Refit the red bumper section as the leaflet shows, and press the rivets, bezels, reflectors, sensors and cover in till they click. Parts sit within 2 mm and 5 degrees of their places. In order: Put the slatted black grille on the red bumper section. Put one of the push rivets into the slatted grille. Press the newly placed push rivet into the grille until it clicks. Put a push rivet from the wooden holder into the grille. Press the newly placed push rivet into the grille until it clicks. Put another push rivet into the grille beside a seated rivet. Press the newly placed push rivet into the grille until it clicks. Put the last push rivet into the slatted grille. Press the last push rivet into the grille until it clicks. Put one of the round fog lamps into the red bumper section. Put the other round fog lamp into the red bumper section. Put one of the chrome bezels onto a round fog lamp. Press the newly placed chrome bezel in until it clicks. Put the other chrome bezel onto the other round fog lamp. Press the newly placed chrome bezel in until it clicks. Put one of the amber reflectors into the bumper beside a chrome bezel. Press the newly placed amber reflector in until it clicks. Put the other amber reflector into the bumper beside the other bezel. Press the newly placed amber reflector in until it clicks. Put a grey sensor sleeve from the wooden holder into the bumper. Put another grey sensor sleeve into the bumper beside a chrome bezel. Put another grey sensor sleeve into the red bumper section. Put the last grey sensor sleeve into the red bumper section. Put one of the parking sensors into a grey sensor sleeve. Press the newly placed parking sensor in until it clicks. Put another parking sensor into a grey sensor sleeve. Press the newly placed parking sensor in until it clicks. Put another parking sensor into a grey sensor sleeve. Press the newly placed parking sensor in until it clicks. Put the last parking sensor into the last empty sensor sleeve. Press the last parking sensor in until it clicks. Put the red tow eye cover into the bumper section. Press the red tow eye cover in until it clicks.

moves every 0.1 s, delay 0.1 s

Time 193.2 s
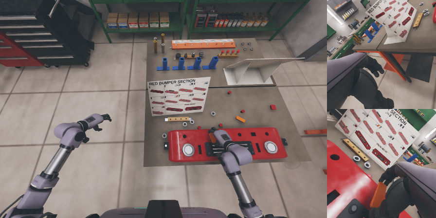C569 R578692269499600503481497598064t515507624i524586625m505586625r488542557l473539553e588635163 L401684291502600502443503418064t515492624i524414625m505414626r489460566l473463559e378622191 E500569

R464501466500510500500
R470501472500508500500
R479500480500506500500
R489500489
R496500497499501501500
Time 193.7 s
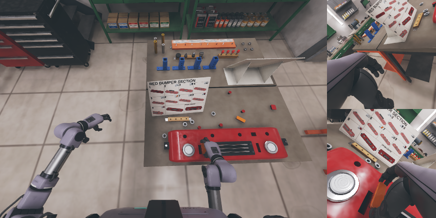C569 R563692253500600503497497600064t515507624i524586625m505586625r488542557l473539553e549633149 L401684291502600502443503418064t515492624i524414625m505414625r489460566l473463559e378622191 E500569

R500500500
hold
R500500500500500500500
R500500500
R500506500
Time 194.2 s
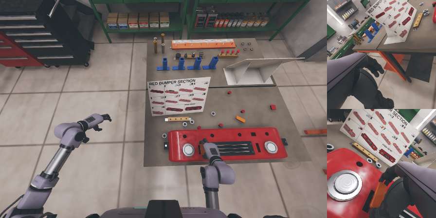C569 R562692252500600503498497600064t515507624i524586625m505586625r488542557l473539553e546633149 L401684291502600502443503418064t515492624i524414625m505414626r489460566l473463559e378622191 E500569

R499516500500499500500
R499521501
R499519501
R500515500
R500513500
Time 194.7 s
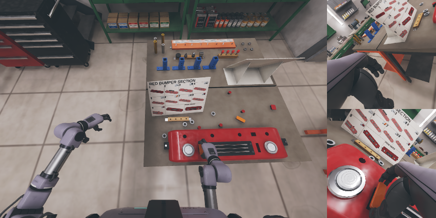C569 R561699253500600503497497600064t515507624i524586625m505586625r488542557l473539553e547634150 L401684291502600502443503418064t515492624i524414625m505414626r489460566l473463559e378622191 E500569

R500509500t500504500i500498500m500498500
Rt500499500i500499500m500499500
R500500500i500501500m500501500
hold
R500499499t500499500i500502500m500502500
Ri500502500m500502500
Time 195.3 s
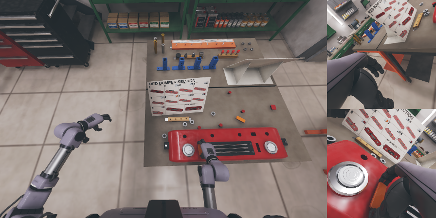C569 R561702253500600503497497600067t515505624i524587625m505587625r488542557l473539553e548635151 L401684291502600502443503418064t515492624i524414625m505414626r489460566l473463559e378622191 E500569

R500496500t500496500i500504500m500505500
R499491499t500497500i500504500m500504500r500499503l500499502
R499489499t500505500i500495500m500495500r500498509l500499507
R499493499t500510500i499490500m500490500
R500497500t500513500i499488500m500488500
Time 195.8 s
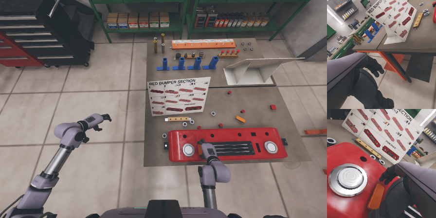C569 R561699252500600503497497600071t515503624i524589625m505590625r489540561l473538556e547634150 L401684291502600502443503418064t515492624i524414625m505414626r489460566l473463559e378622191 E500569

Rt500512500i499490500m500489500
Rt500503500i500499500m500498500
Rt500498500i500499500m500499500
R500501500t501500500i500497500m500498500
R500504500t501500500i500499500m500499500
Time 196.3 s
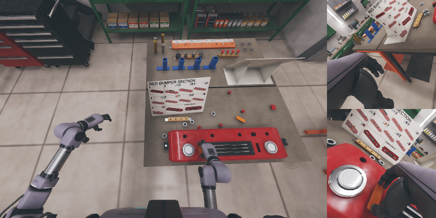C569 R561699252500600503497497600048t515515624i523577625m505578625r489540566l473538560e547634150 L401684291502600502443503418064t515492624i524414625m505414626r489460566l473463559e378622191 E500569

R500507500t500506500i500498500m500497500r500500499l500500499
R500508500t500501500r500500501l500499500
R500507500i500499500m500499500r500500501
Rt500505499i500498499m500499499r500500499l500500499
Rt500509499i500497499m500498499r500500497l500500497
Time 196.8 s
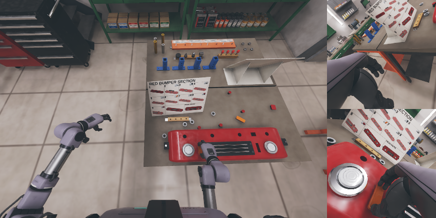C569 R565698253500600503498497600044t515515624i523574625m505573625r489540566l473537560e551632151 L405681293502600502443503418064t515492624i524414625m505414626r489460566l473463559e382620193 E500569

Ri500497500
Rm500498500r500500497l500500497
R500500500r500500497
R500491500
R500483501r500500497l500501498
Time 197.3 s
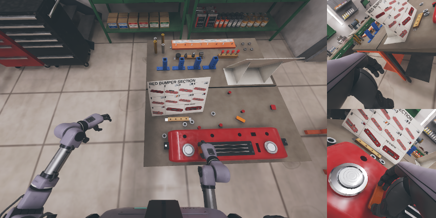C569 R561700252499600502497497600040t515517624i523573625m505571624r489540561l473537555e547634150 L401684291502600502443503418064t515492624i524414625m505414626r489460566l473463559e378622191 E500569

R500480501t500500501i500502501m500503501r500500505l500500504
R500486500i500503500
R500493499
Rt500499500
hold
